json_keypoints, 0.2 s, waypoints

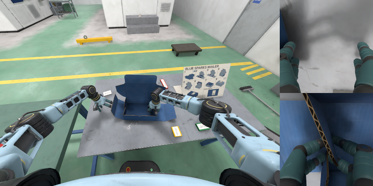R 509 -111 19, -1 1 -100, 2 100 1, 0, tips 18 3 126, 19 16 128, -19 6 125, -19 -7 125. L 523 266 47, -1 -31 -95, 3 95 -31, 112, tips 19 66 131, 19 -66 131, -19 -66 132, -19 66 131. Base. Head 0 50. Camera 125 1 707, 64 0 -76, 0 -100 0
{"right": {"points": [510.1, -112.2, 138.5, 508.8, -120.9, 18.4, 509.2, -100.9, 18.6], "thumb": [18.5, 2.9, 125.6], "index": [18.6, 15.8, 128.1], "middle": [-18.6, 6.2, 125.0], "ring": [-18.6, -7.5, 125.3]}, "left": {"points": [523.7, 302.4, 160.9, 524.4, 328.5, 26.5, 520.8, 203.1, 66.7], "thumb": [19.0, 66.1, 131.3], "index": [18.6, -65.8, 131.0], "middle": [-18.6, -65.8, 131.8], "ring": [-18.6, 66.2, 130.8]}, "base": [0.0, 0.0, 0.000], "head": [0.001, 0.872]}

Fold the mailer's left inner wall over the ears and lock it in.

{"right": {"points": [510.6, -110.1, 127.1, 510.5, -119.8, 7.1, 511.0, -99.8, 7.1], "thumb": [18.5, 21.1, 112.9], "index": [18.6, -8.3, 117.7], "middle": [-18.6, -9.0, 115.9], "ring": [-18.6, 8.4, 116.0]}, "left": {"points": [525.7, 302.9, 159.6, 526.1, 328.6, 25.1, 522.6, 203.3, 65.7], "thumb": [18.8, 65.2, 131.3], "index": [18.6, -68.7, 129.7], "middle": [-18.6, -68.8, 129.8], "ring": [-18.6, 66.5, 130.7]}}
